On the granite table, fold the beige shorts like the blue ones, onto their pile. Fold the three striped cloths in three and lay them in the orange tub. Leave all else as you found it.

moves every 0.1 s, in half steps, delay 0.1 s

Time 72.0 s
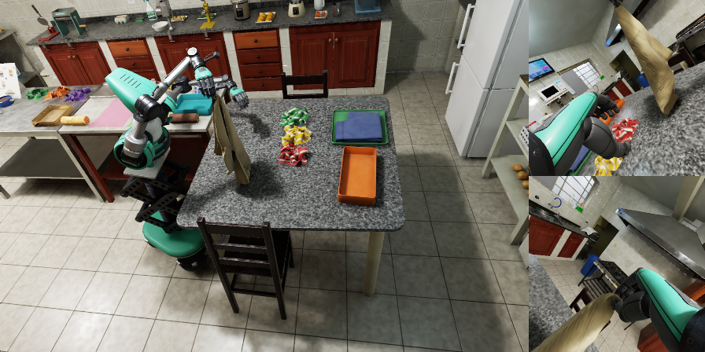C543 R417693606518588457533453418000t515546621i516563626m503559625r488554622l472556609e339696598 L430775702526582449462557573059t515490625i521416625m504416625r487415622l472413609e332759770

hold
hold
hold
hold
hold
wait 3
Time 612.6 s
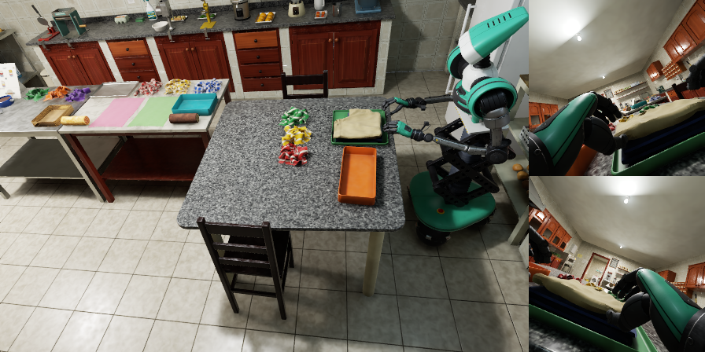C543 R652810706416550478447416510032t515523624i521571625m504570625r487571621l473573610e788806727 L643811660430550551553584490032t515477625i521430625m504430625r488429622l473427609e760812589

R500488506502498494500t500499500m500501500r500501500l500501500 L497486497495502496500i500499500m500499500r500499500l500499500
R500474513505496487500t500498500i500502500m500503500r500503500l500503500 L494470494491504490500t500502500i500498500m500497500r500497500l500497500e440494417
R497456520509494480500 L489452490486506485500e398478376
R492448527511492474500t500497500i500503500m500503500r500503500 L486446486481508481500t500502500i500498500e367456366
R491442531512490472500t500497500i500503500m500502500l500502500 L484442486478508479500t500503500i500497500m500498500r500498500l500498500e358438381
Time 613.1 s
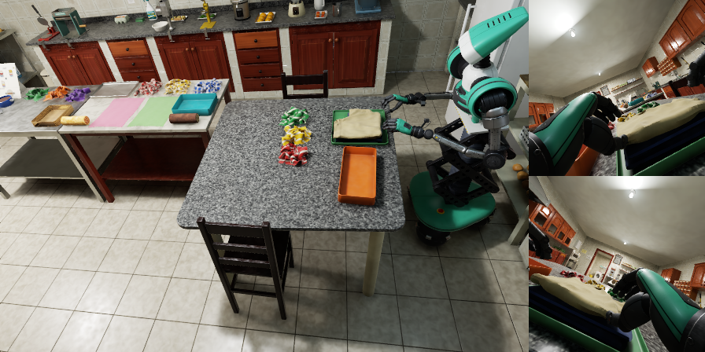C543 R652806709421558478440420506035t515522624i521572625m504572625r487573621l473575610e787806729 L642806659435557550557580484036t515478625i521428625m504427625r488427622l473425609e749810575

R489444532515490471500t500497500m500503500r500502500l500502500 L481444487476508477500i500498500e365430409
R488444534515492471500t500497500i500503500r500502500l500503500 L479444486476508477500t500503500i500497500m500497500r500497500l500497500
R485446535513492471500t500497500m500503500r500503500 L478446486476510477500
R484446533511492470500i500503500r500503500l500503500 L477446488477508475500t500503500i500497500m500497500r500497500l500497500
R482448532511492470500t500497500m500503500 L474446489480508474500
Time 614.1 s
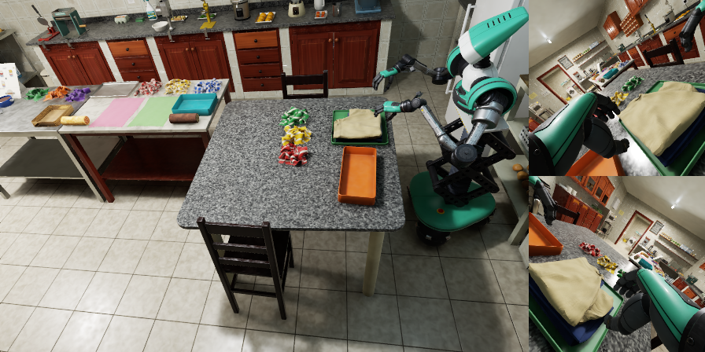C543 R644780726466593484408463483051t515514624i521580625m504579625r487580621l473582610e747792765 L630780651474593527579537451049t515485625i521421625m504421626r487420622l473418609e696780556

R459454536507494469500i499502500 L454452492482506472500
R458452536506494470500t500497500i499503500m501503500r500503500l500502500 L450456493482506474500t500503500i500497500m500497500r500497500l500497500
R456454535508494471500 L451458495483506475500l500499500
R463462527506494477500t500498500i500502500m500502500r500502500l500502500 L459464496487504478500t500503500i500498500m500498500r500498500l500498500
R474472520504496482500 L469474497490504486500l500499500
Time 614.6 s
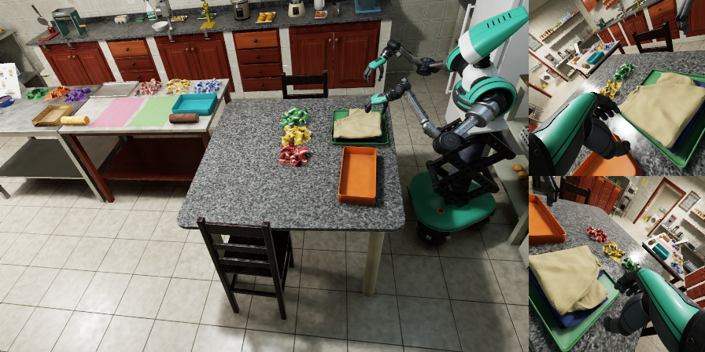C543 R635769736494599489403492477058t515511624i521583625m504583625r487584621l473586610e723776769 L618769648498599512582509443057t515489625i521417625m504417626r487416622l473414609e679768569

R488484511 L484486498494502494500
hold
hold
hold
hold
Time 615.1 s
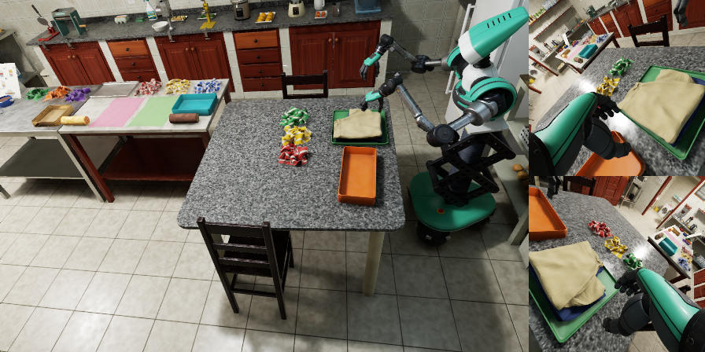C543 R632766739503600491403500475060t515510624i521584625m504584625r487585621l473587610e716771768 L614766648505600507581500441060t515491625i521416625m504416625r487416622l473413609e674763574

B503503500
B508508499
B514514498
B519520497
B524525497
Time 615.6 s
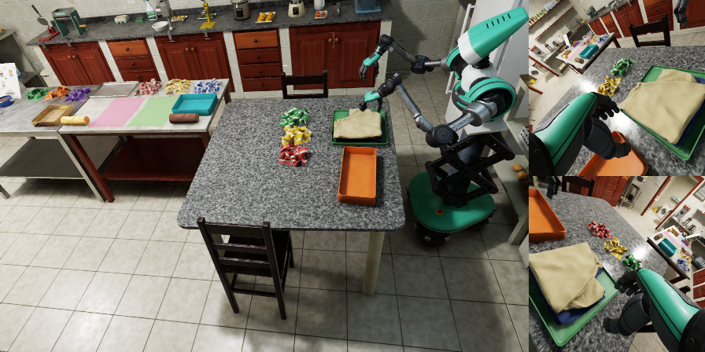C543 R629766737502600491403499476060t515510624i521584625m504584625r487585621l473587610e713771765 L612765646505600507581500441060t515491625i521416625m504416625r487416622l473413609e671763572

B528530496
B532533496
B535537495
B538539495
B540541495
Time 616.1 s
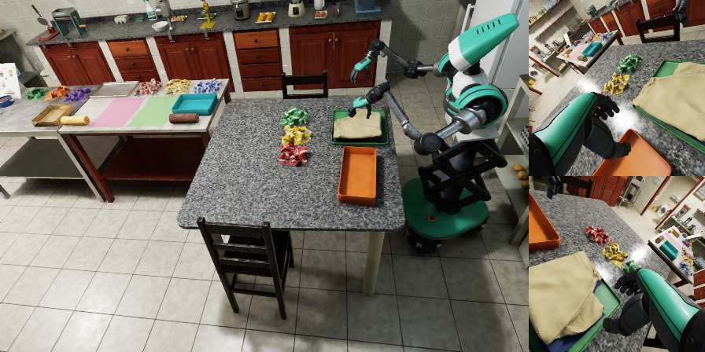C543 R613766725502600491403500477060t515510624i521584625m504584625r487585621l473587610e698771753 L594766635505600507580500440060t515491625i521416625m504416625r487416622l473413609e653763559

B540541495
B540541495
B538540495
B537538495
B534535495
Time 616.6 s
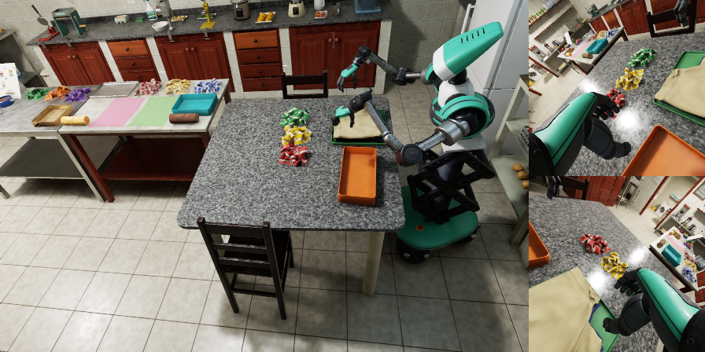C543 R591766710502600491402500479060t515510624i521584625m504584625r487585621l473587610e676771736 L570766619505600507579500439060t515491625i521416625m504416625r487416622l473413609e628763543

B531531496
B526527497
B521522498
R504498501 L506496502500500500500 B516517498
B511511498
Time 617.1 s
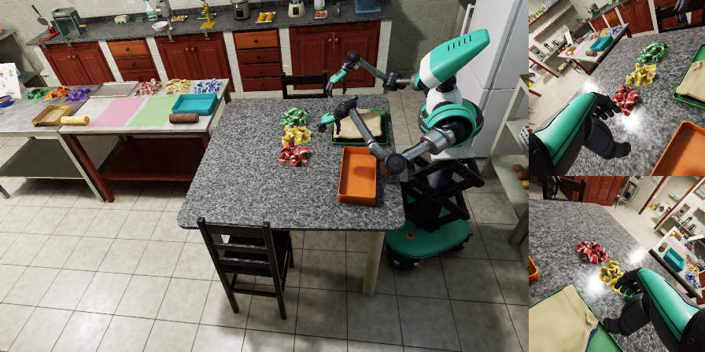C543 R574766699502600491402500480060t515510624i521584625m504584625r487585621l473587610e660771724 L552766609506600507578500437060t515491625i521416625m504416625r487416622l473413609e609763532

R503498503500500500500 B505506499
L503498503
hold
R504498499
hold
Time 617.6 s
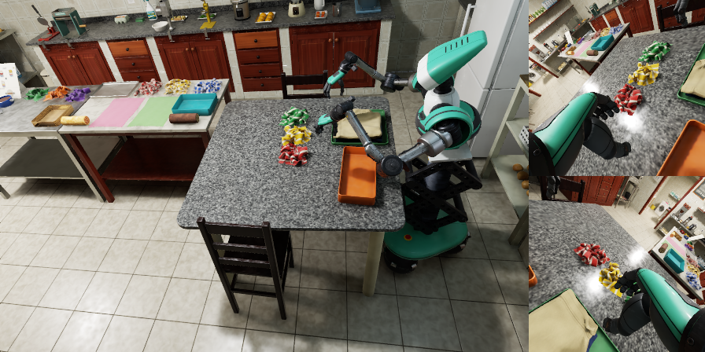C543 R571766697502600491402500480060t515510624i521584625m504584625r487585621l473587610e657771721 L549766607506600507578500437060t515491625i521416625m504416625r487416622l473413609e606763530

hold
hold
hold
hold
R487504493499498502500 L492504499
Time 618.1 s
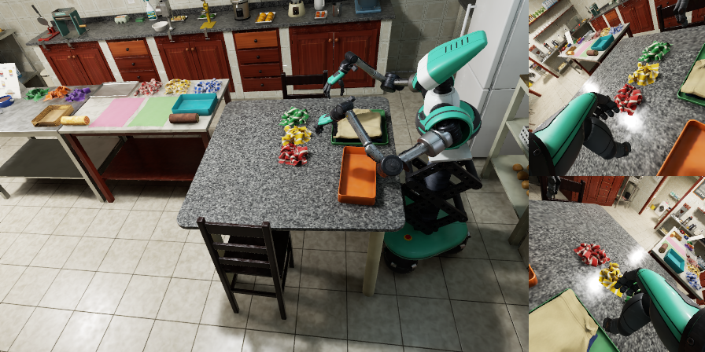C543 R571766697502600491402500480060t515510624i521584625m504584625r487585621l473587610e657771721 L549766607506600507578500437060t515491625i521416625m504416625r487416622l473413609e606763530

R472512484499498504500 L478512496501500503500
R454522473499496504500 L463522495504502506500
R444526467500494506500 L455526495504502506500
R438528465499494508500 L451526495504502506500
R438528465499494510500 L453526496506502506500
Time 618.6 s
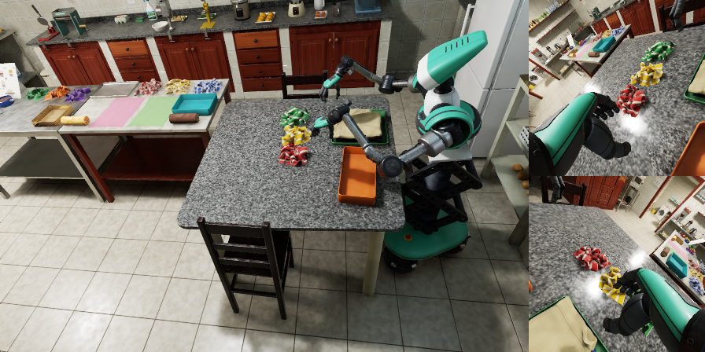C543 R563770692500600490403497477060t515510624i521584625m504584625r487585621l473587610e652772717 L543770606503600509577503437060t515491625i521416625m504416625r487416622l473413609e606765530

R438528465499494508500 L453528496506500506500
R439528463499494508500 L451528495506500506500
R437528463499494510500 L451528495504502508500
R440528466497494509500 L453528494504502508500
R450522474497494508500 L462522495504500506500
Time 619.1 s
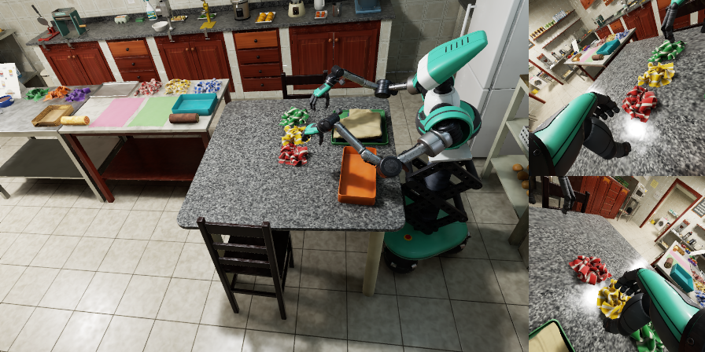C543 R546777683493599489405490472060t515510624i521584625m504584625r487585621l473587610e644773709 L530777605498599513576510436060t515491625i521416625m504416625r487416622l473413609e606767533

R465516479 L472514496505500504500
R481508489 L485506499
R495502496501500503500 L496502499499500502500
hold
hold
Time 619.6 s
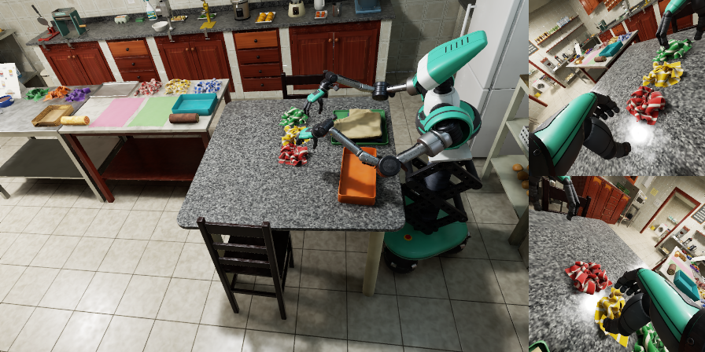C543 R538781678490599487406487469060t515510624i521584625m504584625r487585621l473587610e639773704 L523781604496599516575514436060t515491625i521416625m504416625r487416622l473413609e605768535

hold
hold
R489504494499500504500t500499500i500501500m500501500r500501500l500501500 L499504510503500503500t500501500i500499500m500499500r500499500l500499500
R479508488497500508500t500498500i500502500m500502500r500502500l500502500 L495510521506500508500t500503500i500497500m500497500r500497500l500498500
R465516479497500514500t500497500i500503500m500503500r500503500l500502499 L490518533506500513500l500498500
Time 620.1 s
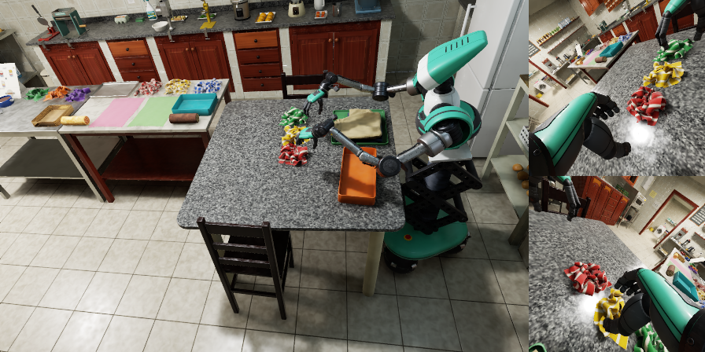C543 R537781677488598487406485469061t515509624i521585625m504585625r487585621l472588610e639774704 L523781606494598517575516436061t515491625i521415625m504415625r487415622l473412609e606768535

R456522474498502518500 L488524540509500516500r500497500l500498500
R453530471499502521500t500497500i500503500m500503500r500503500l500503499 L486530544510498519500t500503500i500497500m500497500r500497500l500498499
R452532472498502523500 L487534542510498519500r500497500
R455534471498500523500t500496500i500504500m500504500r500504500l499506498 L488536540510500519500t500504500i500496500m500496500r500497500l500497499
R459538473496500522500t500498500i500501500m500502500r500502500l500503499 L488540540512500519500r500497500l499495498
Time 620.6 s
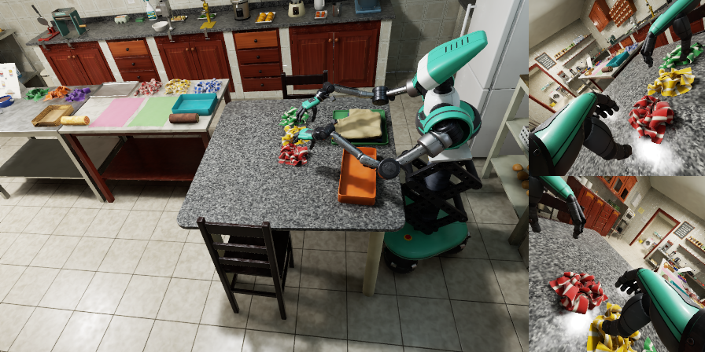C543 R525788671472595486410469471068t515505624i521589625m504589625r487589621l473590609e638777698 L519788616479595524572531438069t515495625i521411625m504411625r487410622l473412609e607774538

R461542473496502522500t500495500i500504500m500504500r500504500l500504498 L488546538512498519500t500504500i500496500m500496500r500496500l499494498
R463544474498502523500t500498500i500502500m500502500r500502500l500503499 L488548538510498520500
R464546475499502521500t500496500i500504500m500504500r500503500l499504498 L487548536508498518500t500503500i500497500m500497500r500497500l499496498
R466548475498500516500 L488550534508500513500
R470552477 L489554530
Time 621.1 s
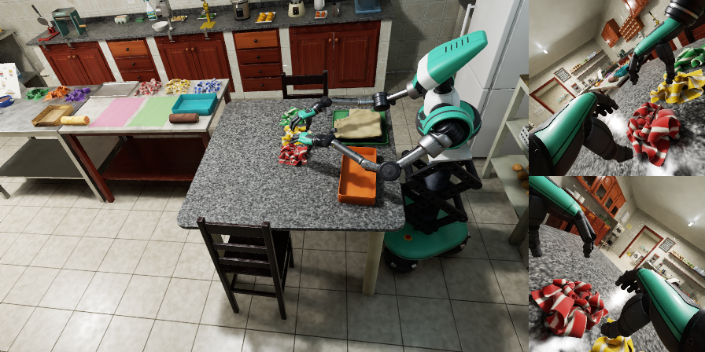C543 R515797665456588484416453472076t515501624i521593625m504593625r487593621l473593608e637783691 L516799625465588531567547442078t515500625i522407625m504407625r487406622l472406607e611783543

R471552479499500504500 L490556528501500503500
R474554482 L489556526
R478556484 L489556524
R484546486 L493548519
R489534490 L496534511
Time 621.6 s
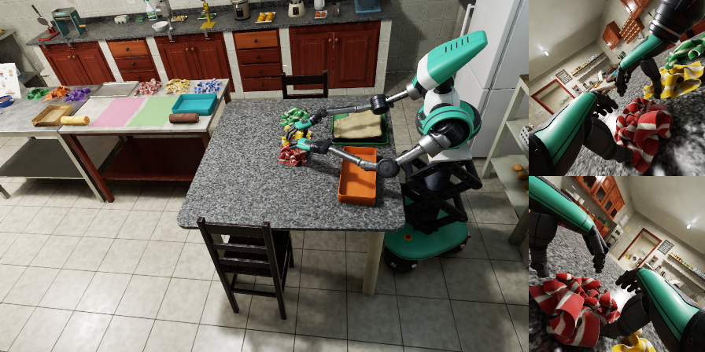C543 R507813659453587483418450472080t515499624i521594625m504595625r487594621l473592608e633781682 L513815633463587533565550443080t515501625i522406625m504406625r487405622l473408608e612785551

R495516496 L499518504
hold
R500498500
L500498500
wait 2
R501502498501500498500 L500502500499500497500
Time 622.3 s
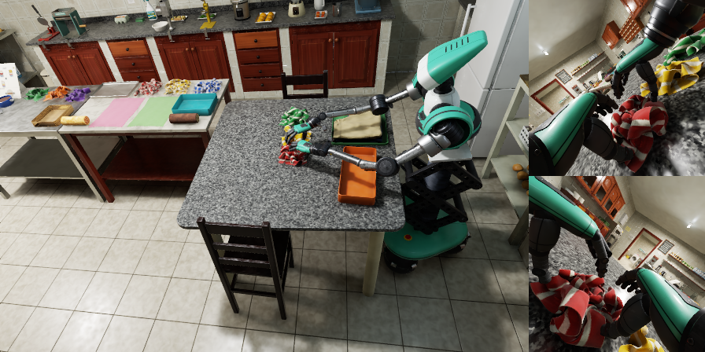C543 R506816658453587483418450472080t515499624i521594625m504595625r487594621l473592608e631780678 L512818634462587533565550443080t515501625i522406625m504406625r487405622l473408608e612786553

R500506500501500496500 L499504502497500497500
R498510499502500494500 L497508501495500496500
R498512499503500491500 L497510501494500494500
R497512497503500491500 L497512503494500492500
R496514499505500491500 L497510503494500494500
